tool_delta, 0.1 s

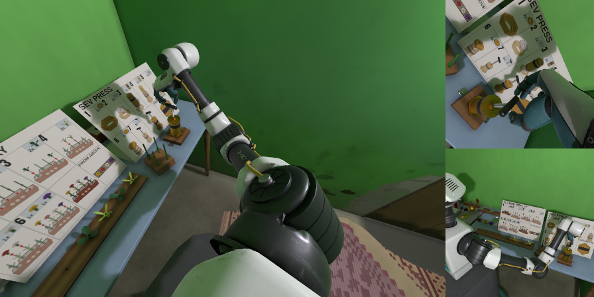R -203 405 611, 5 96 26, -100 4 4, 32, tips 15 24 124, 23 70 126, 7 70 125, -10 40 66, -21 39 60. Base. Head -56 47. Camera 624, 5 75 66, 100 -7 0

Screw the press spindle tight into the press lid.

R501497509485490446501t500500500m500500500l500500500 B500500500
